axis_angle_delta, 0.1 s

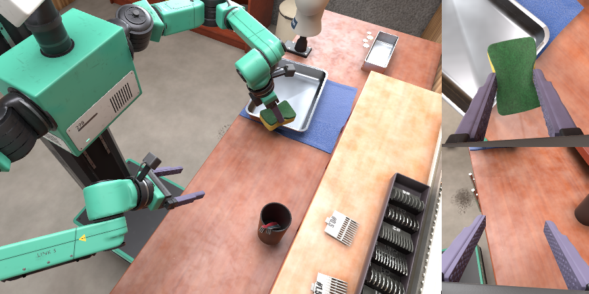R 373 -27 137, 26 72 -64, 94 -34 0, 79. L 457 324 95, 28 34 -90, 77 -64 0, 47. Camera 623 -290 805, -29 49 -82, 86 51 0

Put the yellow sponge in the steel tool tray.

right position: 0.0 0.0 0.0
left position: -0.6 5.0 -0.4; rotation: 0.75 0.53 0.41 0.1; gripper: 4.6
